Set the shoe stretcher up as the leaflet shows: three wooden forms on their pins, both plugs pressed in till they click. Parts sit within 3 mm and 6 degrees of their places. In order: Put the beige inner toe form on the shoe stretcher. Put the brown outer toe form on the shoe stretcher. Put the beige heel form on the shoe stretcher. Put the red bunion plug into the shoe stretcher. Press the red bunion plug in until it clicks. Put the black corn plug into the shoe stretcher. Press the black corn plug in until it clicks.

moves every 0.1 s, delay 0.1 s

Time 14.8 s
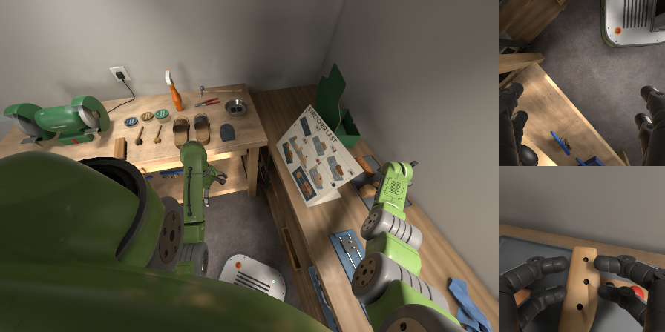C556 R678677355562571533547500412024t518480631i518520630m482525633r482475633e592614275 L461667333507600502456505410126t518574647i518426647m482426647r482574647e460629258

Rm500482490r500518490
hold
R499491499500499500500m500481489r500519489
R498479497500497500500m500480489r500520489
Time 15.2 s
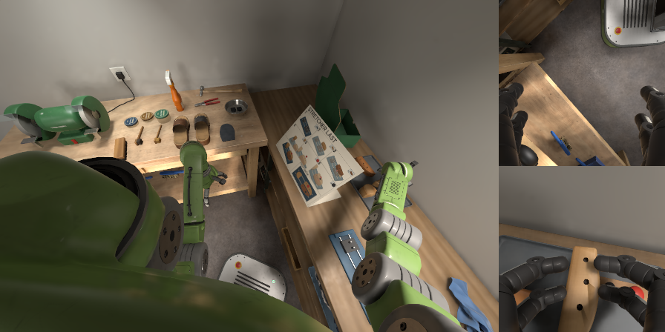C556 R678677355562571533547500412024t518480631i518520630m482525632r482475632e592614275 L461667333507600502456505410126t518574647i518426647m482426647r482574647e460629258

R494472488500494500500m500479488r500520488
R486472474500489500500r500521488
R480475464500484500500m500478487r500522487
R478480458500483500500
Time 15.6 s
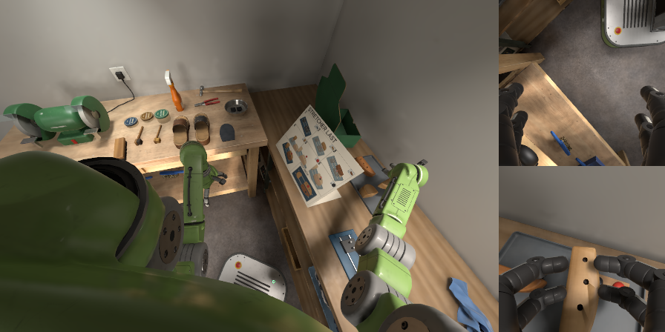C556 R673665345556571543560500420024t518480631i518520630m482525632r482475632e585622261 L461667333507600502456505410126t518574647i518426647m482426647r482574647e460629258

R476486455500483500500m500477486r500523486
R475490454500483500500m500476486
R476491455500483500500m500476485r500524485
R476493455500482500500m500475485r500525485
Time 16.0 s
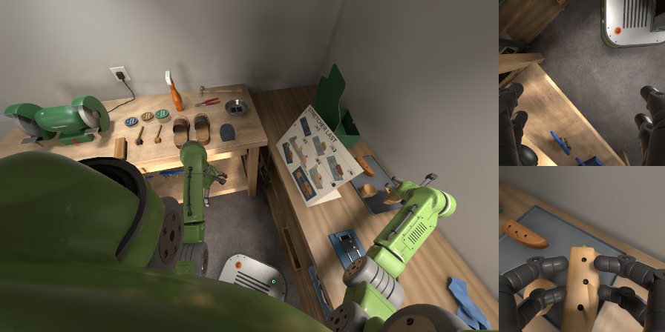C556 R664660329546570554576500435024t518480631i518520630m482525632r482475632e578628248 L461667333507600502456505410126t518574647i518426647m482426647r482574647e461629259

R475495454500482501500r500525484
R475496454500483501500m500474484r500526484
R475496454500483501500r500527483
R475498454500482501500m500473483
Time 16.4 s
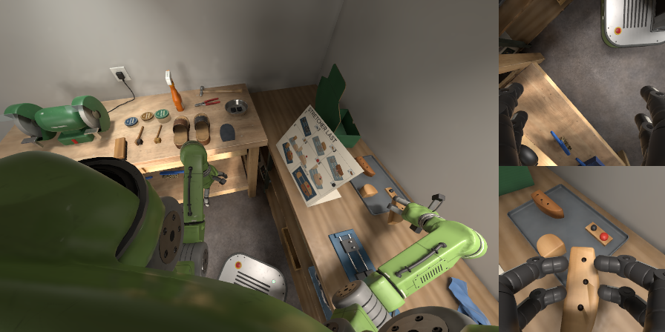C556 R652658307529570565592500460024t518480631i518520630m482525632r482475632e567631233 L461667333507600502456505410126t518574647i518426647m482426647r482574647e461629259

R475499455499482500500m500472482r500528482
R475500455499483500500
R475501454500483501500m500471481r500529481
R475502454500482501500
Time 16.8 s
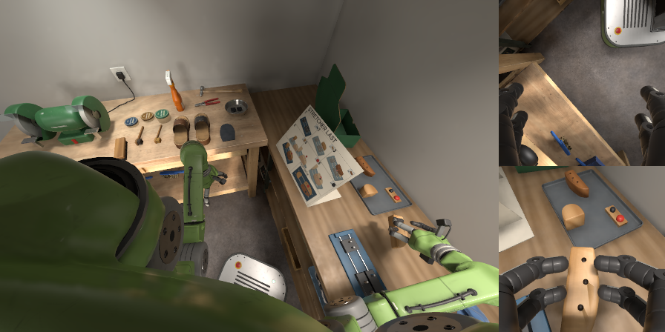C556 R641658288512570570599499484024t518480631i518520630m482525632r482475632e560630227 L462667333507600502456505410126t518574647i518426647m482426647r482574647e461629259

R476503454500482501500m500470480r500530480
R476504454499482501500
R475506455499482501500m500469480r500531480e501495497
R475508455499482501500
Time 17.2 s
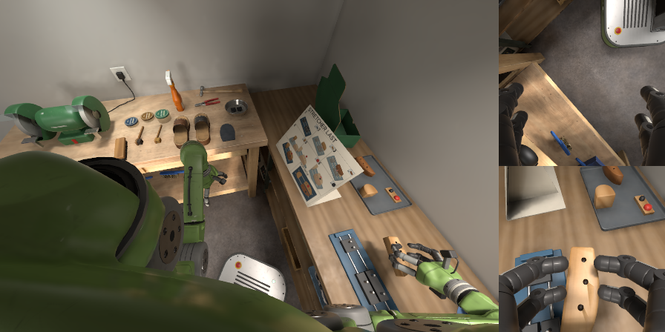C555 R630659268494570571599499510024t518480631i518520630m482525632r482475632e558628226 L462667333507600502456505410126t518574647i518426647m482426647r482574647e461629259

R476510456499483501500
R478513459500483501500
R482517468500486501500
R488521480499490501500
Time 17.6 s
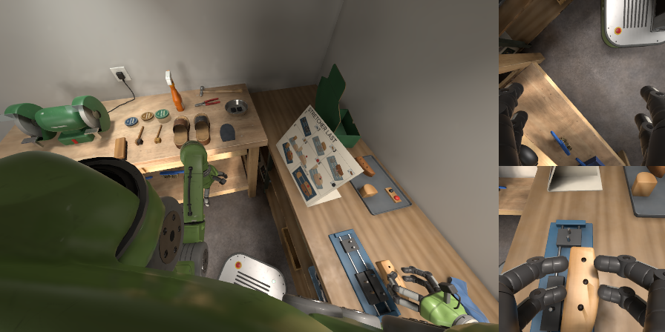C555 R621665251478570568595499532024t518480631i518520630m482525632r482475632e560623224 L462667333507600502456505410126t518574647i518426647m482426647r482574647e461629259

R493518490499493501500
R498509496
hold
hold
